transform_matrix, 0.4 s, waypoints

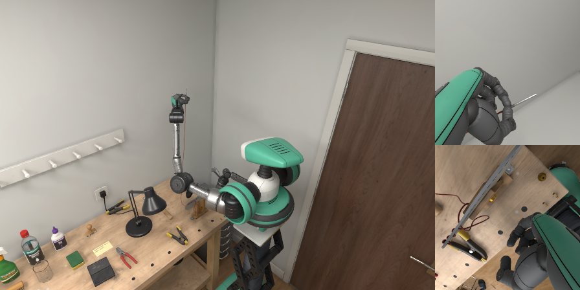R 352 51 179, 2 93 -37, 6 -37 -93, 7, tips 17 31 107, 18 63 108, 6 44 74, -10 40 66, -21 39 59. L 550 40 836, 15 -99 6, -99 -15 -5, 0, tips 17 -39 106, 20 -51 109, 6 -45 63, -10 -43 56, -22 -42 51. Base. Camera -566 968 1406, 58 -62 -52, -72 -70 3
right matrix: 0.998 0.057 0.017 0.352 0.006 -0.371 0.928 0.051 0.060 -0.927 -0.371 0.179; gripper: 0.007; thumb: 0.017 0.031 0.107; index: 0.018 0.063 0.108; middle: 0.006 0.044 0.074; ring: -0.010 0.040 0.066; little: -0.021 0.039 0.059
left matrix: -0.060 -0.987 0.147 0.550 0.053 -0.151 -0.987 0.040 0.997 -0.052 0.061 0.836; gripper: 0.000; thumb: 0.017 -0.039 0.106; index: 0.020 -0.051 0.109; middle: 0.006 -0.045 0.063; ring: -0.010 -0.043 0.056; little: -0.022 -0.042 0.051
base: 0.000 0.000 0.000

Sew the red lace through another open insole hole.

right matrix: 0.998 0.058 0.017 0.352 0.006 -0.371 0.929 0.051 0.060 -0.927 -0.371 0.179; index: 0.018 0.062 0.107; middle: 0.006 0.043 0.073; little: -0.021 0.039 0.060
left matrix: -0.299 -0.952 -0.064 0.556 -0.180 0.122 -0.976 0.010 0.937 -0.280 -0.208 0.687; thumb: 0.021 -0.056 0.095; index: 0.022 -0.035 0.096
